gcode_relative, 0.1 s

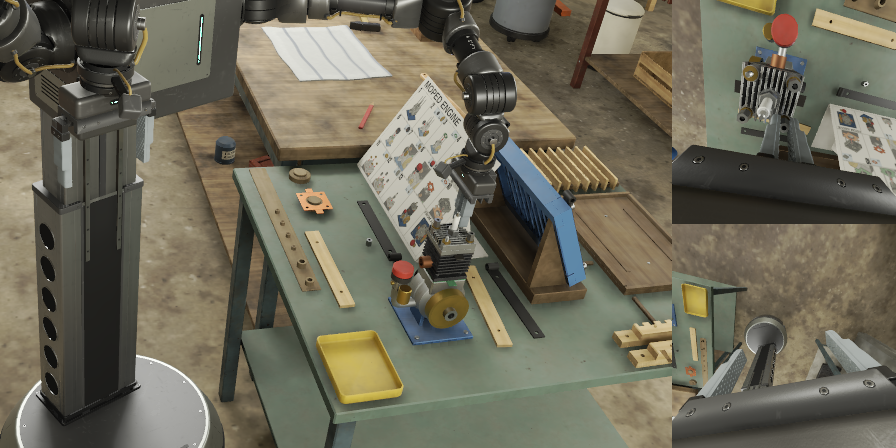R 477 -352 1391, 0 0 -100, 0 -100 0, 110. L 558 440 1047, 0 0 -100, -90 44 0, 12. Base. Camera 1392 -956 2086, -52 63 -57, 69 71 15

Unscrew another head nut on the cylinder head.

T2 G91 G1 X0.0 Y0.0 Z0.0 A0.0 B0.0 C12.5 S0.0
